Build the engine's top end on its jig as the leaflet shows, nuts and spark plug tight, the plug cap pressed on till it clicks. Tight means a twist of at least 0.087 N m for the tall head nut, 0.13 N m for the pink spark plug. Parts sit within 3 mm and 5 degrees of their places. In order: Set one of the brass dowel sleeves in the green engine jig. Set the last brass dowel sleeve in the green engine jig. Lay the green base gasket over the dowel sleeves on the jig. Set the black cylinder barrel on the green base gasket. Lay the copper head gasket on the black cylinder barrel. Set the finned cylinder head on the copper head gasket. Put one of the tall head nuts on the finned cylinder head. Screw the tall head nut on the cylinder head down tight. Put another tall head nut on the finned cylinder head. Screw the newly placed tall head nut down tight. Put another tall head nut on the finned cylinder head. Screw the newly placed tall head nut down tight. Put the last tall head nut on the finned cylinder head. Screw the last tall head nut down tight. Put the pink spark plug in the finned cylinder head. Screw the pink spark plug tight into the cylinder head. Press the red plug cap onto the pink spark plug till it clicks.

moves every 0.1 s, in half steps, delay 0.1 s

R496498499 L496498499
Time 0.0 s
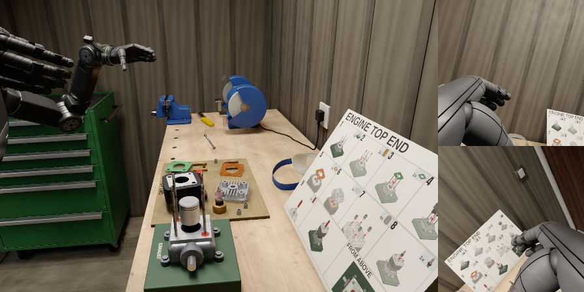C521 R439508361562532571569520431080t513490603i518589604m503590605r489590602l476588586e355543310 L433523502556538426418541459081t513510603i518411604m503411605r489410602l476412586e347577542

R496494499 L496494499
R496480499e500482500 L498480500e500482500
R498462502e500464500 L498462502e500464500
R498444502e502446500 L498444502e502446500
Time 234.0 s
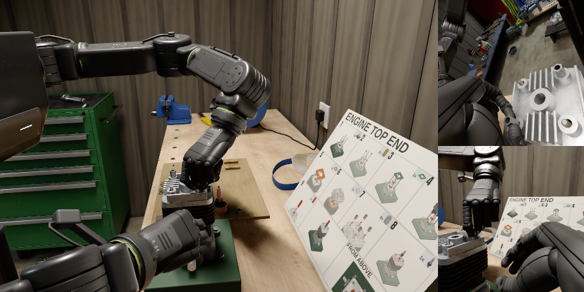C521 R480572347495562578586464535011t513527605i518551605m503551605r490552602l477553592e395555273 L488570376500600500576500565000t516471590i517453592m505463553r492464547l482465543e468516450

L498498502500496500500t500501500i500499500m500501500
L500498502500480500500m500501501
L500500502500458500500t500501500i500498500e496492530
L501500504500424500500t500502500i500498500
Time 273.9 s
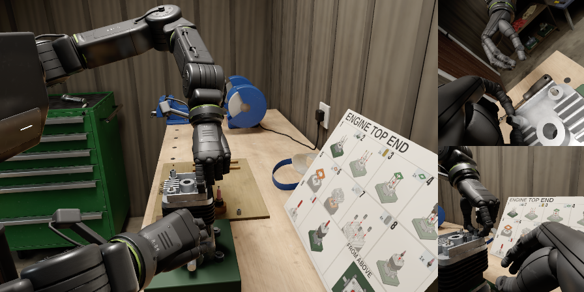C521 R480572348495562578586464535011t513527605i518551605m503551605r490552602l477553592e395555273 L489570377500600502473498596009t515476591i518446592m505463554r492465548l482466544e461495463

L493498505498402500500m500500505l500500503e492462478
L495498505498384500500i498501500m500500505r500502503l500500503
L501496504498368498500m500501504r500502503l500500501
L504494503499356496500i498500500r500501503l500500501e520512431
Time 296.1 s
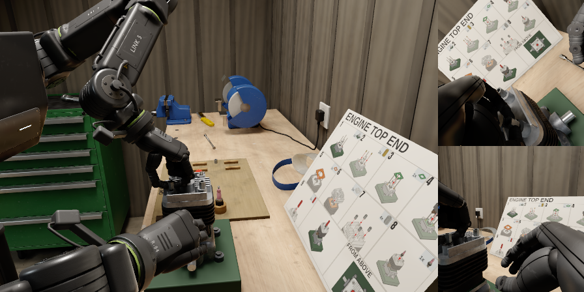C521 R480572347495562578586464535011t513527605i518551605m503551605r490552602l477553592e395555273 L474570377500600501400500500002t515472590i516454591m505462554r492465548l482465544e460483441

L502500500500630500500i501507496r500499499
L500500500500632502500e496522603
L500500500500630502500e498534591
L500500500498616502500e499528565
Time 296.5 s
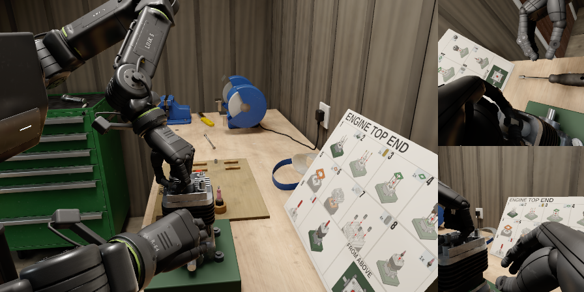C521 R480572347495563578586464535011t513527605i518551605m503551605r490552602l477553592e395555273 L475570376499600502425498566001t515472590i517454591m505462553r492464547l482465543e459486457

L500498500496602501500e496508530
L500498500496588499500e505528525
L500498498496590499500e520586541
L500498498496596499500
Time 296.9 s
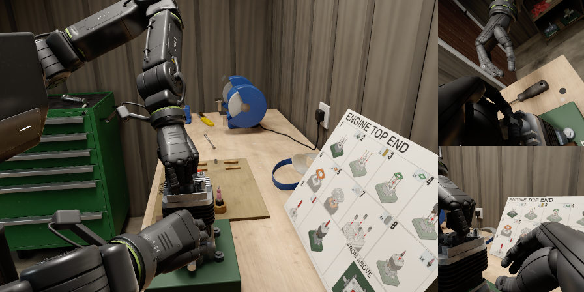C521 R480572347495562578586464535011t513527605i518551605m503551605r490552602l477553592e395555273 L475570376500600503474497597001t516471590i516454591m505462553r492464547l482465543e460491463

L500498500495610503500
L498500500497620504500
L496500499497628504500e528592451
L496500499497630504500e526556424
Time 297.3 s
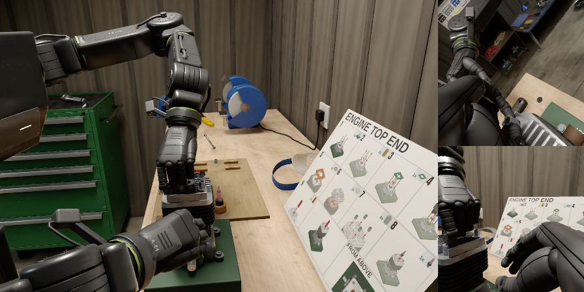C521 R480572347495563578586464535011t513527605i518551605m503551605r490552602l477553592e395555273 L475570375501600502535498594000t516471590i516453591m505462553r492464547l482465543e465510463

L496498501497614504500
L496498501497574504500
L498498502
hold
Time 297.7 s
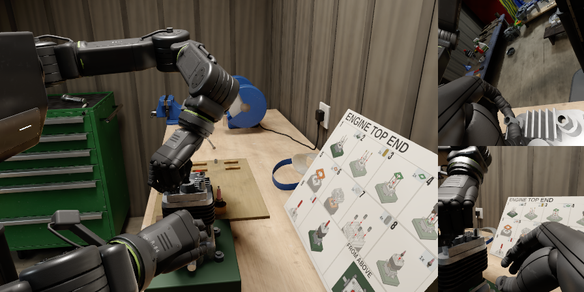C521 R480572347495562578586464535011t513527605i518551605m503551605r490552602l477553592e395555273 L474570375500600501581500559000t516471590i516453591m505462553r492464547l482465543e467515454

hold
hold
L500498502500498500500t500495498i501507497
L500498502500492500500t500498499i500503499
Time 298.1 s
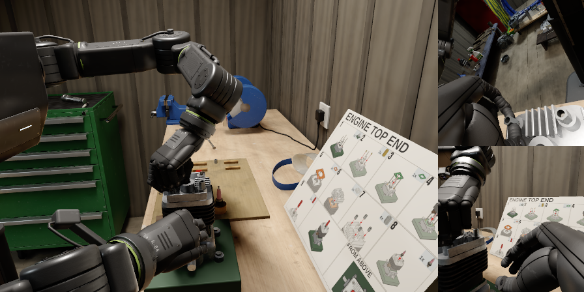C521 R480572347495563578586464535011t513527605i518551605m503551605r490552602l477553592e395555273 L474570375500600501582500557000t516471590i516453591m505462553r492464547l482465543e467515453

L500498502500474500500t500501500i500499500e496492518
L502500502500450498500t500501500
L502500502500414498500t500502500i500498500e484468560
L501500504500386498500t500502500i500498500
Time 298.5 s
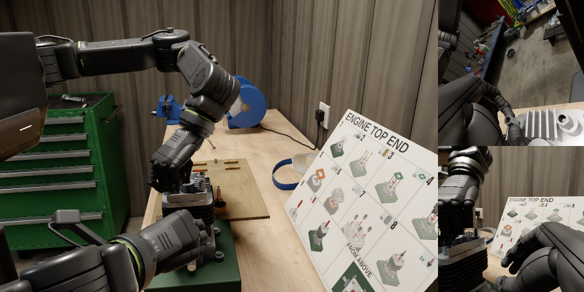C521 R480572347495562578586464535011t513527605i518551605m503551605r490552602l477553592e395555273 L475570375500600501571499571003t516472590i516451592m505462553r492464547l482465543e466512458

L501498504498368498500t500503500i500498500e470414557
L499496504496364499500t500501500i500498499e464368515
L498496502496382499500
L497496504496406501500i499498500m500501502r500500501l500500501e458346434
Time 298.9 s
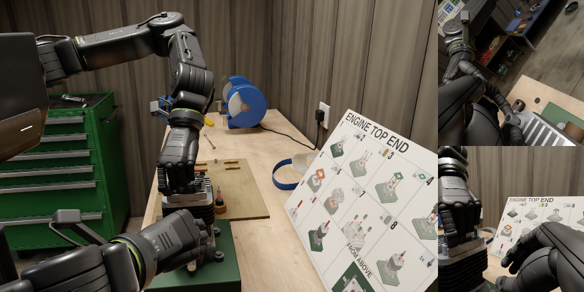C521 R480572348495563578586464535011t513527605i518551605m503551605r490552602l477553592e395555273 L475570375501600502505498600006t516474590i516449591m505462553r492464547l482465543e461494463

L495496505498426502500m500501504r500500502l501502502e468398445
L495498505500434500500t499499500r500500502
L495500505500420500500l500500501
L499498504498396498500r500501501l500500501
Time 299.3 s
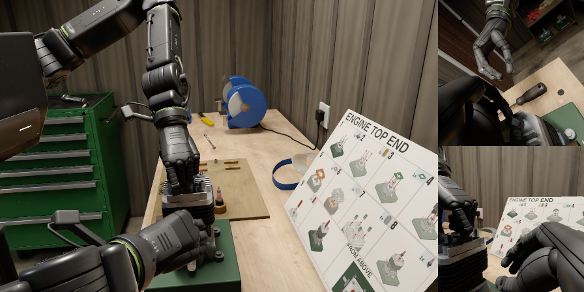C521 R480572347495562578586464535011t513527605i518551605m503551605r490552602l477553592e395555273 L475570376499600502461498592006t515474590i515447591m505463557r492464549l482467545e458483457

L503496505499372496500e527544475
L502494502499358496500r500501501l500500501e522520431
L498496502499354496500e511494392
L496498501501354496500e497472365
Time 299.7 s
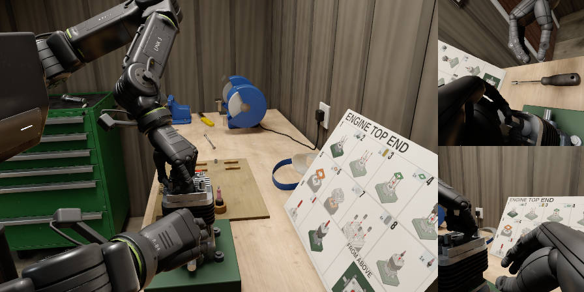C521 R480572348495563578586464535011t513527605i518551605m503551605r490552602l477553592e395555273 L475570377498600501410498545007t514475591i515447591m505463557r492465550l482467546e461488450

L495498503503354496500t501499499e471446341
L495498503502354498500e453440338
L495498503502378498500t502498499
L496496501502422498500e473484423
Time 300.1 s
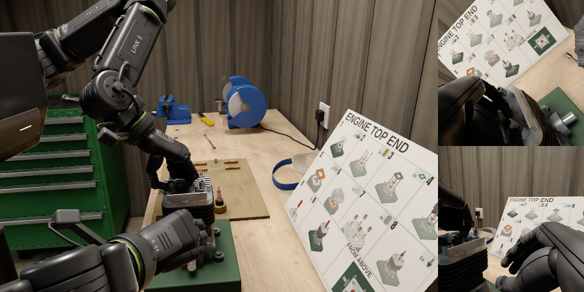C521 R480572347495562578586464535011t513527605i518551605m503551605r490552602l477553592e395555273 L475570377499600500407499464007t514475590i515447591m505463557r492465551l482467546e456480426

L497498504
hold
hold
hold
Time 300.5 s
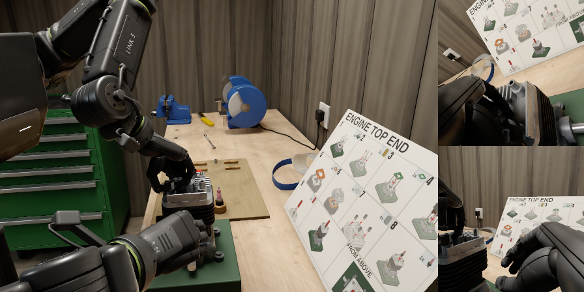C521 R480572347495562578586464535011t513527605i518551605m503551605r490552602l477553592e395555273 L475570377500600500418500443007t516474590i515447591m505463557r492465551l482467546e455479422

L495498503500502500500
L495496505500508500500
L495496505500528500500t499498500e492482509
L497496505500550500500
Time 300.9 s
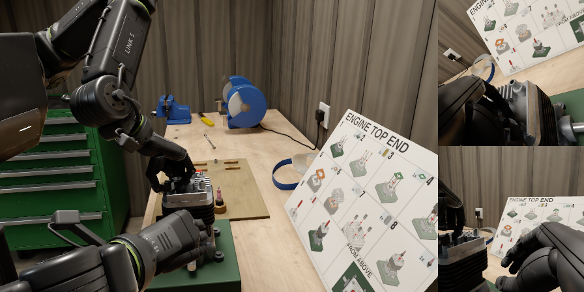C521 R480572347495562578586464535011t513527605i518551605m503551605r490552602l477553592e395555273 L474569377500600501416500445006t516474590i515447591m505463557r492465551l482467546e455478423

L499498504500566500500
L499498504500568500500
L499498504500550500500
Le507504526
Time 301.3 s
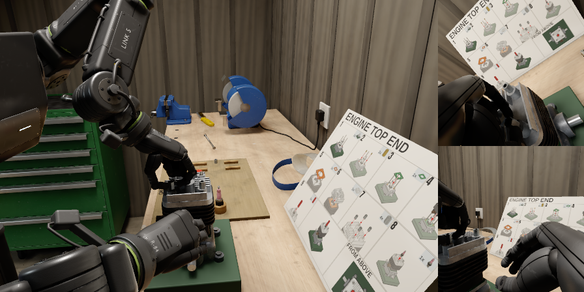C521 R480572347495562578586464535011t513527605i518551605m503551605r490552602l477553592e395555273 L474569377500600501403500477006t516474590i515447591m505463557r492465551l482467546e454476429

hold
Lt499499499
hold
hold
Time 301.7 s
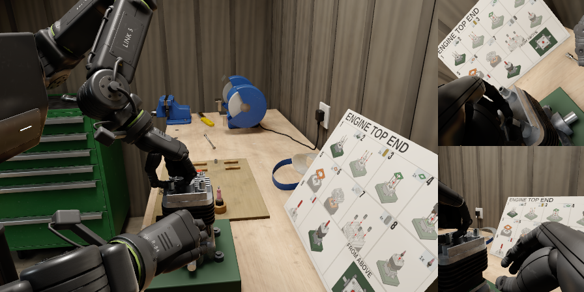C521 R480572347495562578586464535011t513527605i518551605m503551605r490552602l477553592e395555273 L474569377500600501401500484006t515473590i515447591m505463557r492465551l482467546e455476430

L499500504500502500500t500501500i500504500m500500506r500501505l501501504
L499500504500504500500e510512512
L500500502500506500500i500505500m500500504l500500503e516518520
L498500502498510500500i501505500e516520522
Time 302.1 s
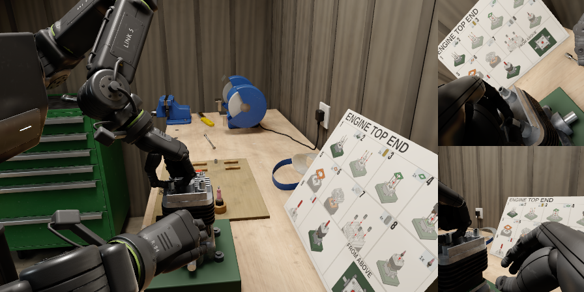C521 R480572347495562578586464535011t513527605i518551605m503551605r490552602l477553592e395555273 L474569377500600501401500486004t515474590i515451591m506463562r492466555l482468550e456477432

L500500502498522500500i501505500
L498500502500540502500i501505500e515520546
L498498502500574502500t500497500i500501499
L498498500500608502500t500494498i500504497m500500498r500500498l500500499
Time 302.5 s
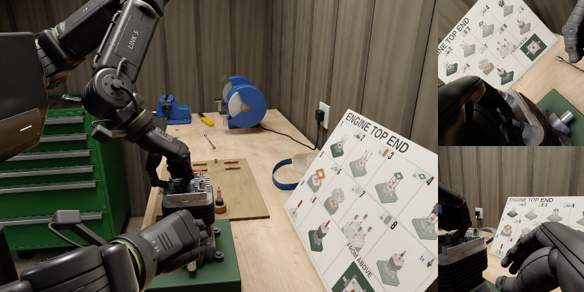C521 R480572347495562578586464535011t513527605i518551605m503551605r490552602l477553592e395555273 L475569377499600501400499506003t515474590i516454592m506463562r492466555l482467550e458480439

L498500500498632500500t500491497i501507495m500500497l501500498e509530620
L498498500498638500500r500500497e505540619
L498498502498624500500t501492497i502509495m500500497l501500498e502536594
L498498502498604500500r500500498l501500498
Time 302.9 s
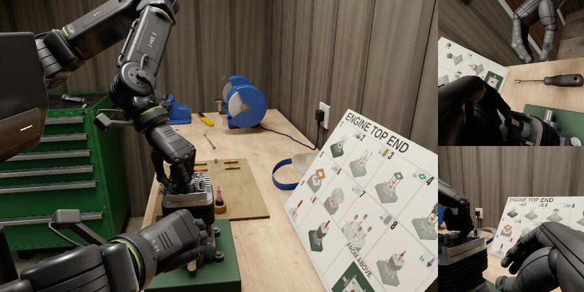C521 R480572347495563578587464535011t513527605i518551605m503551605r490552602l477553592e395555273 L475569376499600502431498572001t515472590i516454592m506463559r492466553l483467548e459485457

L496500501498588502500i502509495m500500497r500500498l500500498
L496500501498578500500r500500498l500500498e489474492
L498498500498572500500e505520513
L498496500496568499500m500500498r499500498l500500498e524582546
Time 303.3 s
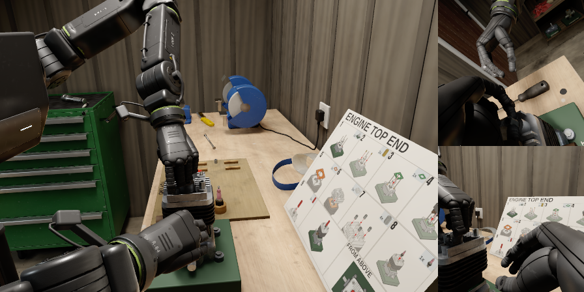C521 R480572347495562578586464535011t513527605i518551605m503551605r490552602l477553592e395555273 L475570376500600502472498596000t514471590i519454592m506463556r492466550l483467545e458483458

L496496501498570502500e533626560
L495498503498574502500
L495498503498594500500t503493497m500499498r500499498l500499499
L494498501498618500500
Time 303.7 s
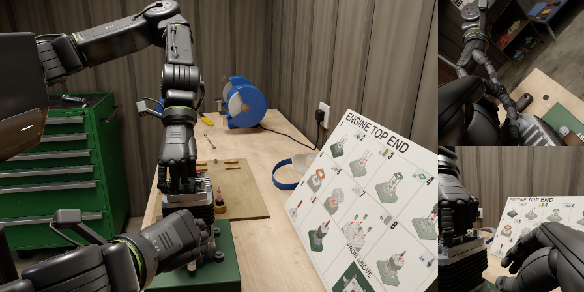C521 R480572347495563578587464535011t513527605i518551605m503551605r490552602l477553592e395555273 L475569375500600502514498599000t514471590i520454592m506463554r491466548l482467544e462502466

L493498503498636502500e531586437
L493498503498638502500e528552414
L493498503498600502500
L493496503498556502500
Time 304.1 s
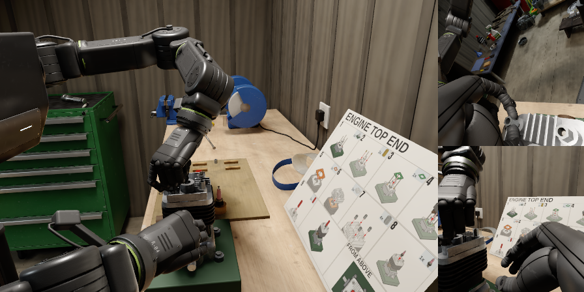C521 R480572347495562578587464535011t513527605i518551605m503551605r490552602l477553592e395555273 L474569375500600501577500564000t514471590i520454592m506462553r492465547l482466543e467513456

L495498505t504493497i498509494r500499499l500499500
hold
hold
L497496504500498498500
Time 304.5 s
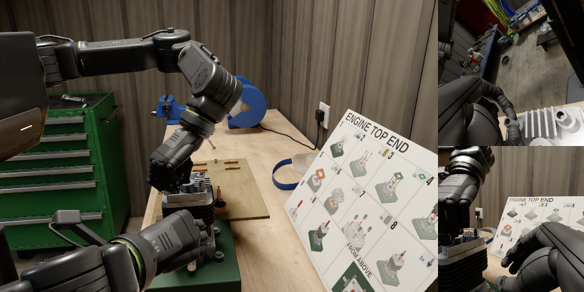C521 R480572347495562578586464535011t513527605i518551605m503551605r490552602l477553592e395555273 L474569375499600500582501557001t515471590i517454592m506462553r492464547l482465543e467514454

hold
hold
hold
L497498504500496498500t502496498i500505497
L497498504500492498500t499500500i500501500
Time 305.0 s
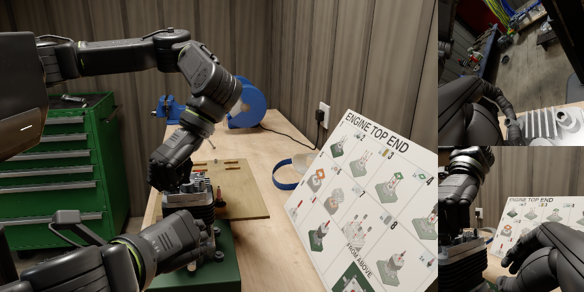C521 R480572347495562578586464535011t513527605i518551605m503551605r490552602l477553592e395555273 L474569375499600501582500557001t515472590i517454592m506462553r492464547l482465543e467514454

L499498504500472498500t500501500i500499500
L499498506500448498500t500501500i500498500e490482541
L501498504500414498500t501502500i500498500
L503498505498386498500t501503500i500497500e476448567
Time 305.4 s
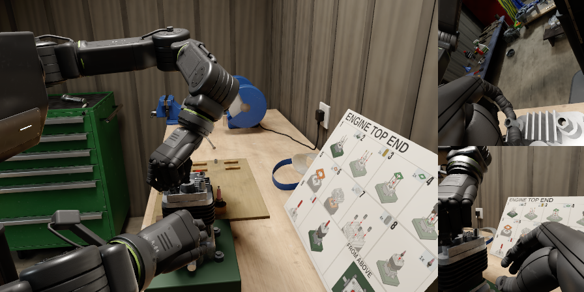C521 R480572347495562578586464535011t513527605i518551605m503551605r490552602l477553592e395555273 L474569375500600501570499571004t514474590i517452593m506462553r492464547l482465543e466511459

L503498505498366498500t500504500i500496500
L502498502496364497500t500501500i500496499e463364513
L498496502496384499500t500499500
L498494502496410499500t500498500i500498500m500501502r500500501l500500501
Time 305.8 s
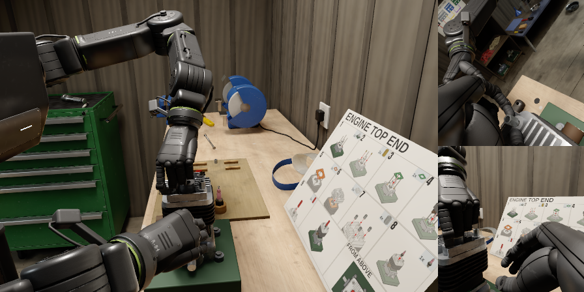C521 R480572348495563578586464535011t513527605i518551605m503551605r490552602l477553592e395555273 L475570376501600502505498600009t515476590i517448592m506462553r492464547l482465543e461493463

L495496505498432502500i499499500m500500505r500501505l500501503e459380429
L495498505498440502500m500500505r500501504l500501502
L495500505500440502500i499500500m500500505l501501504
L499500506500416500500i499500500m500501504r500502503l500500503
